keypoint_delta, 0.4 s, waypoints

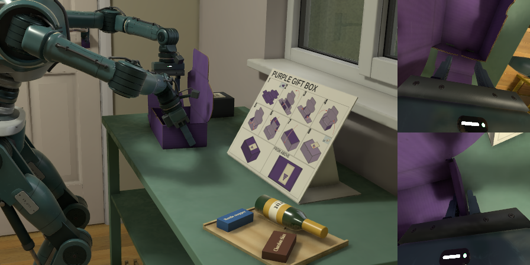R -18 557 1790, 46 89 6, 22 -5 -97, 19. L -103 465 2026, 1 99 -11, -96 -3 -29, 53. Base. Camera 581, 0 28 96, 100 -2 0

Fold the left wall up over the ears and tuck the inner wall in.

R499514500505498499505498499 L501482510496493485470505517 B500500500
